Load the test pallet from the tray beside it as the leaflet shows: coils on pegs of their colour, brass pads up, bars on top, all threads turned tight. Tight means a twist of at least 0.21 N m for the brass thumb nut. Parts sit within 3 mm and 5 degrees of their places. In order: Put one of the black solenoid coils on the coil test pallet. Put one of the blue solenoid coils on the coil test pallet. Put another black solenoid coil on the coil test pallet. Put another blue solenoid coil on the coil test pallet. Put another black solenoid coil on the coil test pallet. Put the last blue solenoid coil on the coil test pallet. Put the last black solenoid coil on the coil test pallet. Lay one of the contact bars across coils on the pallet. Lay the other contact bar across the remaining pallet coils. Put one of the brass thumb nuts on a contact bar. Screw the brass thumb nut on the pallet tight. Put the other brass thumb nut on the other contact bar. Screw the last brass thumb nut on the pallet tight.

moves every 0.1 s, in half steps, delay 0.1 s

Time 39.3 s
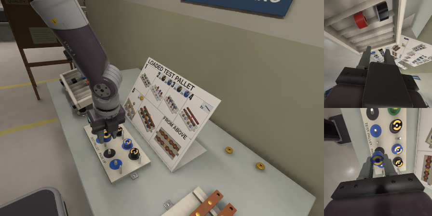C535 R468603341491599513580500560032e437487322 L424585429550582473587454520040e362483416

R529544465485500489500 L495522573492450522500
R513544483492500493500 L501528551496464517500
R503534493 L506526527498480511500
R500520498498500498500 L506520509501490504500
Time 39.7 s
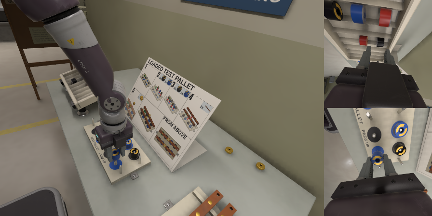C535 R475612332499600501580500560032e441494322 L423590445543589484579472554040e364486422

R498506500 L502510502
R496498501500500498500
hold
R498498498 L498498498
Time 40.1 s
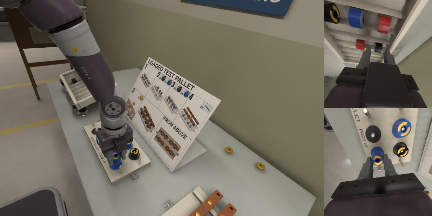C535 R475615332500600500580500560032e442497322 L424593446542590486577473557040e366489423

hold
hold
hold
L498500498
R498498498 L500504498
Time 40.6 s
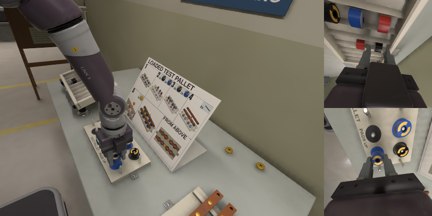C535 R475615332500600500580500560032e442497322 L424593446542590486577473557040e366489423

R498500498 L502506498
R498506498 L503508497
R498508498 L504508499
R498508500 L502508500
